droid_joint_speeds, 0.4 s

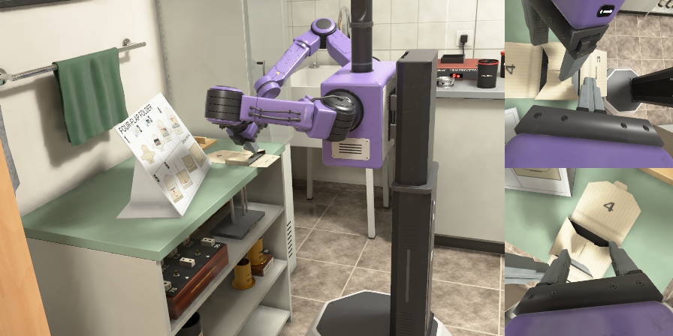R joints 128 34 50 122 76 49 36, 477 -62 53, 35 26 -90, 58 -81 -1, 72. L joints 110 40 65 114 113 51 -60, 417 -1 60, -11 -59 -80, -98 19 -1, 0. Torso joints 651. Base. Camera -295 1541 626, 40 -85 -35, -91 -40 -8

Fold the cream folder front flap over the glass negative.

[-0.43, 0.12, 0.34, -0.40, 0.92, 0.18, -2.49, 0.24, -0.08, 0.14, -0.06, 0.28, -0.08, -0.02, -0.20, 1.00, 0.000, 0.000, 0.000, 0.000]
